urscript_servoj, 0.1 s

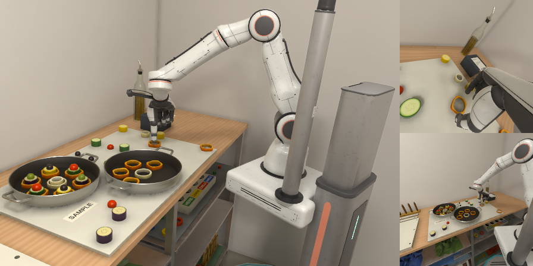R joints -35 17 112 -64 61 91, 572 210 67, 0 0 -100, 75 -66 0, 41, tips 21 24 177, 22 109 178, 9 62 105, -14 57 94, -30 55 85. Torso joints 530. Base. Camera -501 1053 599, 65 -68 -35, -70 -71 8
servoj([-0.6154, 0.3009, 1.9486, -1.1154, 1.0693, 1.5865])
rq_move(179)
set_thumb([0.021, 0.024, 0.177])
set_index([0.022, 0.109, 0.178])
set_middle([0.009, 0.062, 0.105])
set_ring([-0.014, 0.057, 0.094])
set_little([-0.030, 0.055, 0.085])
set_torso([0.530])
set_base([0.000, 0.000, 0.0000])

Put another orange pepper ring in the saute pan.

servoj([-0.6147, 0.3200, 1.9452, -1.1280, 1.0726, 1.6247])
set_index([0.022, 0.110, 0.178])
set_middle([0.009, 0.062, 0.106])
set_ring([-0.015, 0.057, 0.093])
set_little([-0.030, 0.055, 0.084])
set_base([0.000, 0.000, -0.0001])
